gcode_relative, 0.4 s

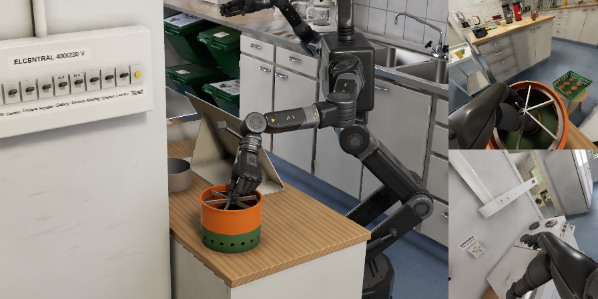R 449 -345 1264, 60 73 -33, 78 -62 5, 96, tips 15 -12 123, 21 106 124, 4 106 125, -13 107 122, -28 104 102. L 435 797 934, 41 11 -90, 32 -95 3, 4, tips 15 -36 125, 15 -65 126, 6 -45 63, -10 -43 56, -22 -41 51. Base. Camera 416 2568 1782, 2 -93 -37, -100 -3 1

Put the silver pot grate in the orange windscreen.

T2 G91 G1 X-0.1 Y-0.1 Z-10.0 A0.0 B0.0 C0.0 S0.0
